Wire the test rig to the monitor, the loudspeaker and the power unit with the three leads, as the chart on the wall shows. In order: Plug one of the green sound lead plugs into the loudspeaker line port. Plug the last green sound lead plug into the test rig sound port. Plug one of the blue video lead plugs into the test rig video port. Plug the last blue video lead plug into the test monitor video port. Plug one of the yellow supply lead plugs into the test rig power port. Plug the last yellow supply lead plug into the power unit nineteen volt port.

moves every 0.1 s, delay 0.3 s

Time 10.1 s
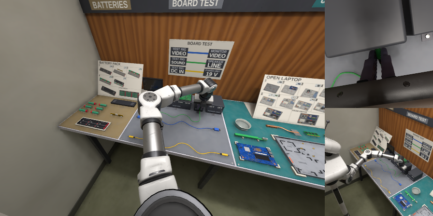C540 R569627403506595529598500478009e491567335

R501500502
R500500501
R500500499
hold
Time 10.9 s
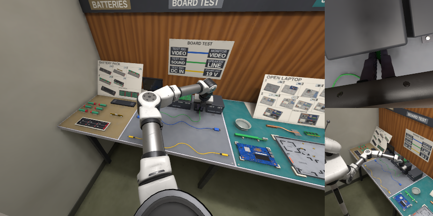C540 R569628402507595531598500478009e489567334

hold
hold
hold
hold
hold
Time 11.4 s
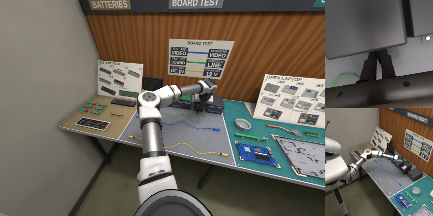C540 R569627402507595532598500478022e489567334

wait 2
R500491497500499500500
R498481493500497500503
R492467489501491500500
R483460488501484500506
R470462490501479500500
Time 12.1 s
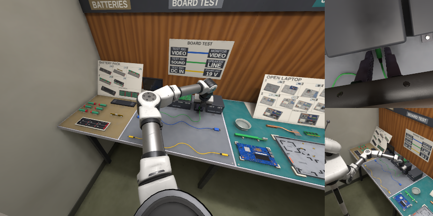C540 R569625401507595532598500479022e489565334

R458470494501477500503
R448483499501477501500
R444492503501477501503
R443498505501477501500
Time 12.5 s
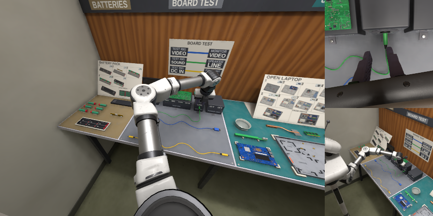C540 R560610397500594534600500502031e481554330

R442500506501477501503
R442501506501477501500
R442501506501477501500
R443500506502477501500
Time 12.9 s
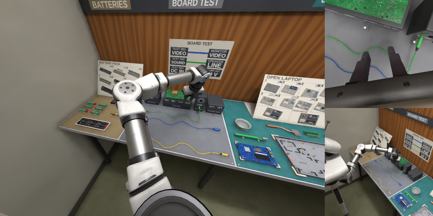C540 R537607398488593534594500534037e470551324

R443500506502477501500
R443500505501477501500
R443501505500477502500
R443500505501477502500
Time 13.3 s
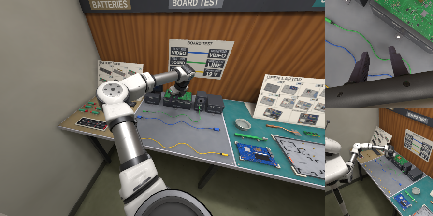C540 R513607400476593530578500563037e462549319

R443502505501477502500
R445508505501477501500
R449517504501477501500
R460529502500478502500
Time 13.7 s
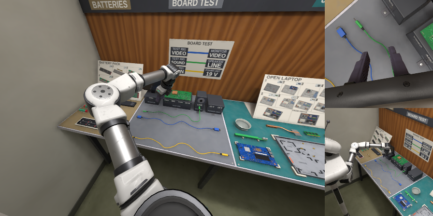C540 R490607401466592521553500585037e457549315

R473537501500480502500
R487534501500486501500
R495526500501491501500
R498513499
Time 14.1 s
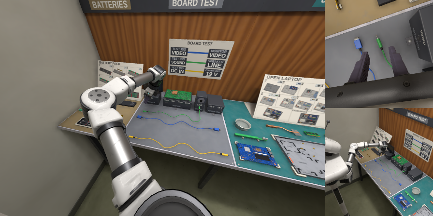C540 R471616402460591509524500597037e455555316

hold
R500500500500500500500
hold
R501502500499500500493
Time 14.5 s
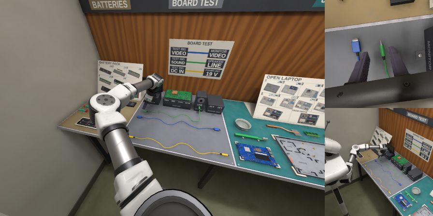C540 R468625402458591505512500599037e456559318

R501508501
R501517503500501500489
R501524503
R501525503500501500500
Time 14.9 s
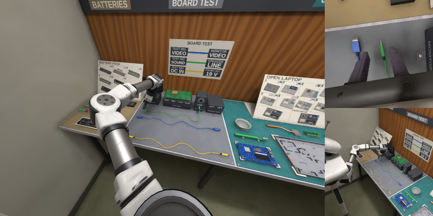C540 R468626403458591505512501599037e456560318

R501520502
R501515500
R500508500
R500503500
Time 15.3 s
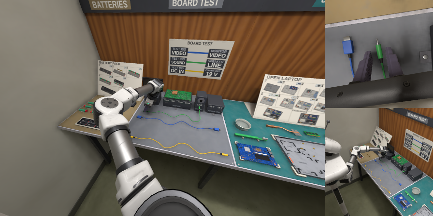C540 R469635404458591505513500599026e457564320

hold
R500500500500500500474
hold
hold
hold
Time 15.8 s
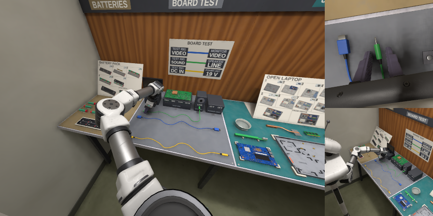C540 R469638404458591505513500599026e457566320

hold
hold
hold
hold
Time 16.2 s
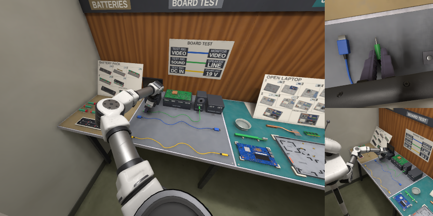C540 R469638404458591505513500599009e457566320

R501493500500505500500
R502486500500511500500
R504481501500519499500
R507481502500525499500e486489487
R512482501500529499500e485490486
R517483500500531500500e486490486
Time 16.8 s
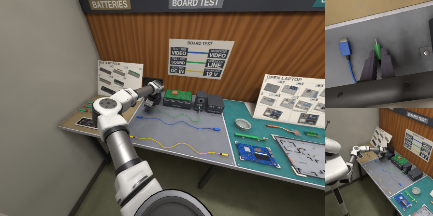C540 R470633404459591511528500596010e454562318

R521485499500532500500
R525489498500532499500
R529493497500532499500
R532495496500532499500
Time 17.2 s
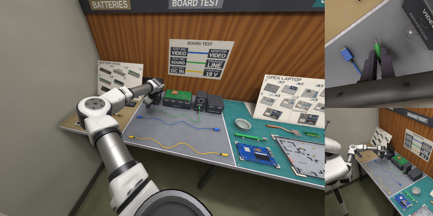C540 R476626404468591527565501576009e449558312

R535497496500531500500
R538499495499531500500
R544500493499532499500
R549500491500531499500
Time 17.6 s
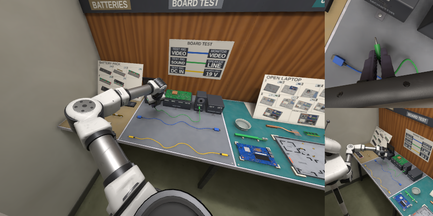C540 R489624403483591538592500539009e445558309

R555500490500528499500
R558501490500524500500
R557503493500518500500
R552506496500511500500
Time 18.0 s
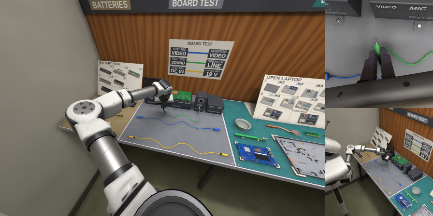C540 R509624400501591541600500497009e446560310

R538510501500506499500
R524512505
R510508506
R503503503
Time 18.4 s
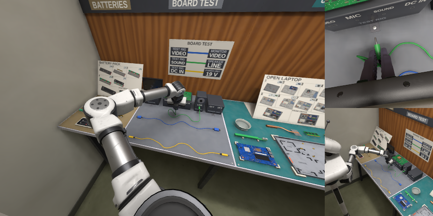C540 R529626398509591540598500478009e455562318

hold
hold
hold
R501499508499500501500
R503499516499501501500
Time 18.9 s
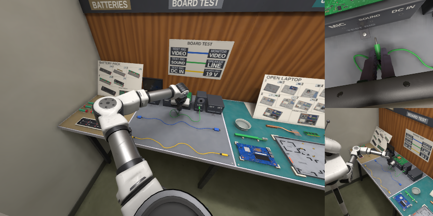C540 R532628400509591540598500478009e457563320

R504500518
R503500514500501500500
R502499511
R503499510
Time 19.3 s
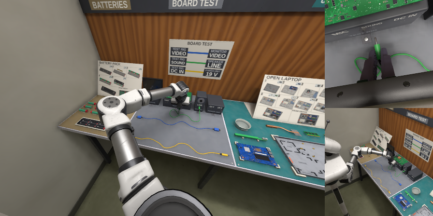C540 R533628405509592539597500477009e460564322

R503500510
R502500510
R502500511
R503500512
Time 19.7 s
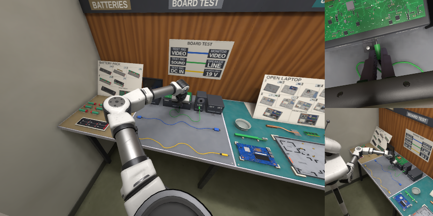C540 R534628409509592539597500477009e463565324

R502501511
hold
R501500505
R500500502
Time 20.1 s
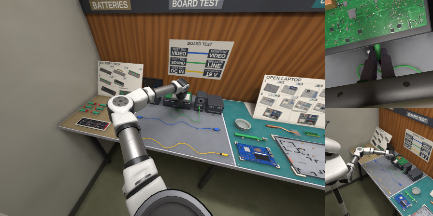C540 R534628411509592537597500477009e465566326

R500500500
R499500499
hold
hold
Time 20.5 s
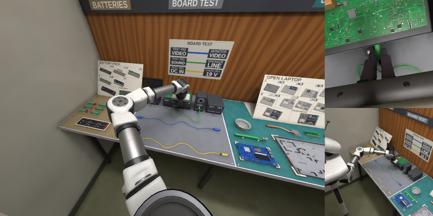C540 R534628410509592539597500477009e465566325

R500499499500500500514
hold
hold
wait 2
R499500499
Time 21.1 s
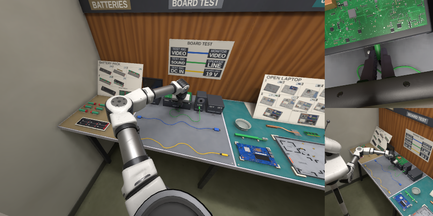C540 R534628410509591540597500477009e464566325

hold
hold
hold
R500492495500501500500
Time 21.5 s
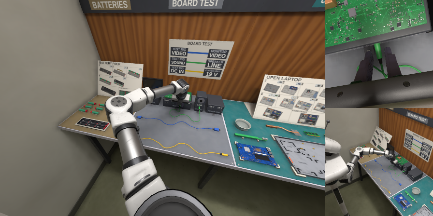C540 R534628410509591539597500477023e464566325

R501483489500504500505
R507475480500513500500
R515473472500522500512
R525477467500527500500
R533484465500529500516
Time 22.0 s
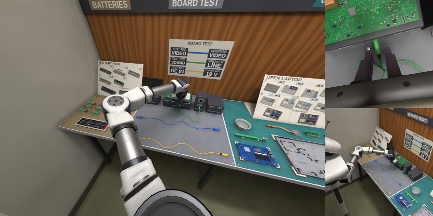C540 R534623407511591539596500473023e462564323

R540493466500530500500
R542498467500530499506
R543500468499530499500
R542500468499530499500
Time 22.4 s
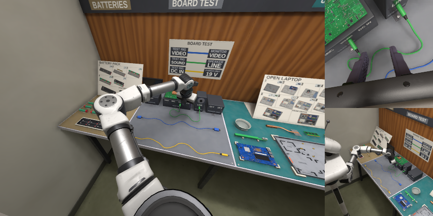C540 R546615394524591533579501439041e459561321

R543500468500530499500
R542501468500530499500
R542502467500530500500
R540505468500530500500
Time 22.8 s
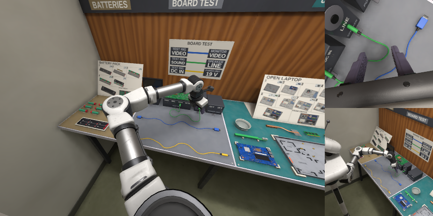C540 R566615379538591517542500409047e465566325

R536513471500529499500
R529519476499526499500
R519522484499519499500
R509520492500512500500
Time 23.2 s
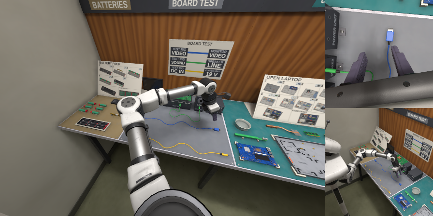C540 R582617367542591501501500400047e475571331

R502512497500506500500
R500504499
hold
hold
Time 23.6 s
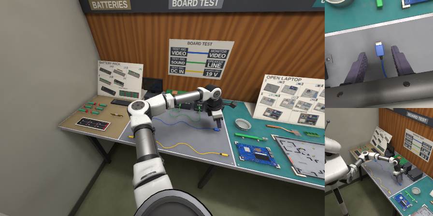C540 R588625362541591492481500402047e480576333

R500509501500500500492
R501518502500500500488
R501525502
R501525502
R500522501
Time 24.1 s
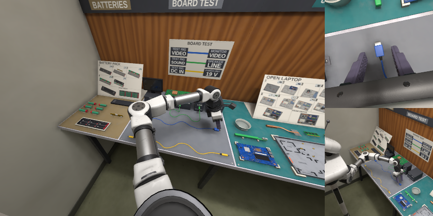C540 R587627362541591491480500402047e480578333

R500515500
R500508500501500500500
hold
hold
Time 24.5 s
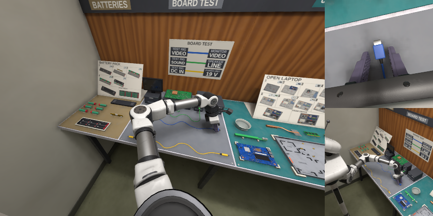C540 R588637363541591491480500402035e480583333

R500500500500500500464
hold
hold
hold
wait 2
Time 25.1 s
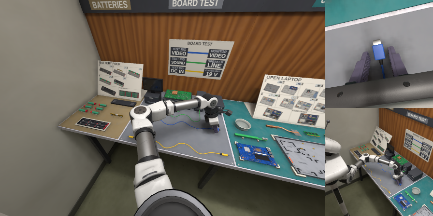C540 R588638363541591492480500402035e480584333

hold
hold
R500492500500496500500
R500484501500490500500
R500478502500482500500
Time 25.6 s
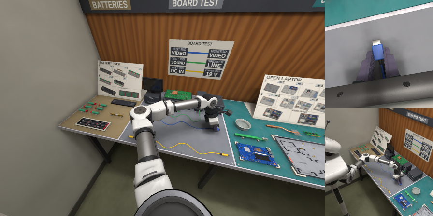C540 R588638363541591492480500402019e480584333

R499476503500476500500
R497473505500472500500
R494471506500470500500
R489471508500470500500
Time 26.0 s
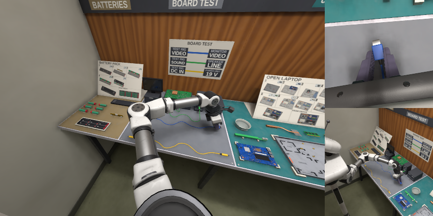C540 R588630364542591501503500400019e478577332

R482473511500470500500
R473478514500469500500e486477490
R465483518500469501500
R458490521500469501500
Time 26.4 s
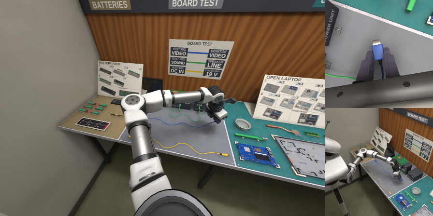C540 R583619367538591518543500410019e474565330

R453495523500470500500
R449499524501473500500
R447500525500476500500
R447500525500479501500
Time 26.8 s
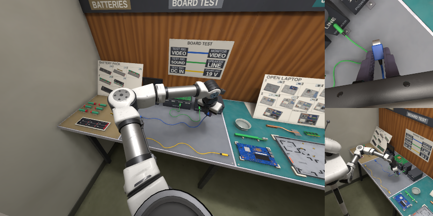C540 R567613375526591533577500437019e466557324

R447500524500482501500
R448500524500486500500
R448500524500489500500
R449500524500492500500
